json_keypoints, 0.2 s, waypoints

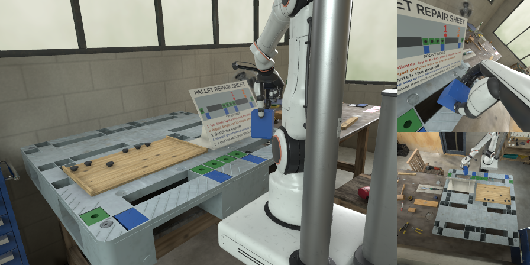R 430 -363 1143, 1 1 -100, 42 -91 -1, 55, tips 21 26 177, 34 102 178, 9 102 178, -14 61 79, -31 59 72. Base. Camera -249 589 1396, 73 -62 -28, -66 -75 -6
{"arm": {"points": [429.6, -364.3, 1262.6, 414.6, -328.9, 1143.0, 446.2, -396.5, 1142.3], "thumb": [21.0, 25.6, 176.8], "index": [33.6, 101.5, 178.1], "middle": [9.1, 101.6, 178.0], "ring": [-14.2, 61.0, 79.3], "little": [-31.3, 59.2, 71.9]}, "base": [0.0, 0.0, 0.000]}

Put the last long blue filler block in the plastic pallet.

{"arm": {"points": [403.2, -463.9, 1261.1, 396.8, -435.4, 1140.9, 409.8, -494.0, 1141.3], "thumb": [22.0, 44.8, 173.8], "index": [32.5, 90.7, 176.1], "middle": [8.7, 91.7, 175.1], "ring": [-14.8, 60.7, 79.6], "little": [-30.5, 58.6, 72.8]}, "base": [0.0, 0.8, 0.000]}
